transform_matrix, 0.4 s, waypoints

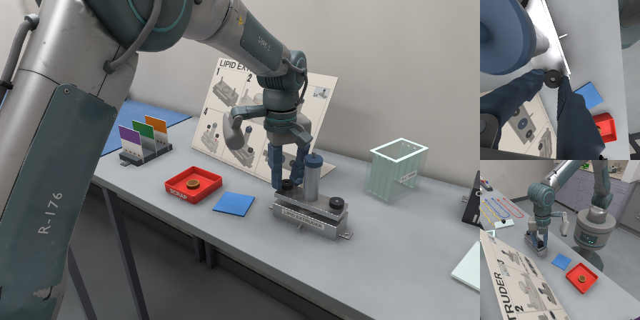R 611 -166 77, -1 -1 -100, -51 86 0, 28. Camera -7 -267 473, 84 26 -47, 28 -96 -4
matrix: -0.857 -0.514 -0.012 0.611 -0.514 0.858 -0.006 -0.166 0.013 0.001 -1.000 0.077; gripper: 0.028

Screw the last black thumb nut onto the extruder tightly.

matrix: -0.917 -0.398 -0.001 0.613 -0.398 0.917 0.001 -0.163 0.001 0.002 -1.000 0.077; gripper: 0.043
